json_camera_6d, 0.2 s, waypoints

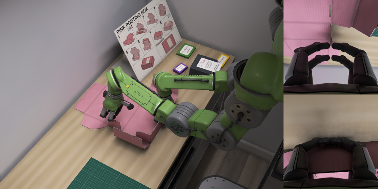R 111 122 1634, 8 71 70, -53 63 -57, 0, tips 19 -10 129, 18 7 129, -18 6 126, -18 -7 126. L -134 89 1525, -16 60 79, -47 65 -59, 3, tips 18 9 131, 18 -10 131, -18 -10 131, -18 10 131. Base. Camera 1287, 0 -67 -74
{"right": {"position": [0.111, 0.122, 1.634], "rotation": [0.844, 0.331, -0.422, -0.531, 0.626, -0.571], "gripper": 0.000, "thumb": [0.019, -0.010, 0.129], "index": [0.018, 0.007, 0.129], "middle": [-0.018, 0.006, 0.126], "ring": [-0.018, -0.007, 0.126]}, "left": {"position": [-0.134, 0.089, 1.525], "rotation": [0.869, 0.461, -0.177, -0.468, 0.655, -0.593], "gripper": 0.003, "thumb": [0.018, 0.009, 0.131], "index": [0.018, -0.010, 0.131], "middle": [-0.018, -0.010, 0.131], "ring": [-0.018, 0.010, 0.131]}, "base": [0.000, 0.000, 0.000]}

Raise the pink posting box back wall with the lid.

{"right": {"position": [0.114, 0.129, 1.642], "rotation": [0.840, 0.308, -0.447, -0.533, 0.628, -0.567], "gripper": 0.000, "thumb": [0.019, 0.005, 0.120], "index": [0.018, -0.013, 0.114], "middle": [-0.018, -0.011, 0.115], "ring": [-0.018, 0.011, 0.115]}, "left": {"position": [-0.173, 0.081, 1.548], "rotation": [0.845, 0.529, -0.082, -0.468, 0.656, -0.592], "gripper": 0.000, "thumb": [0.018, 0.005, 0.131], "index": [0.018, -0.005, 0.131], "middle": [-0.018, -0.005, 0.131], "ring": [-0.018, 0.005, 0.131]}, "base": [0.000, 0.000, 0.000]}
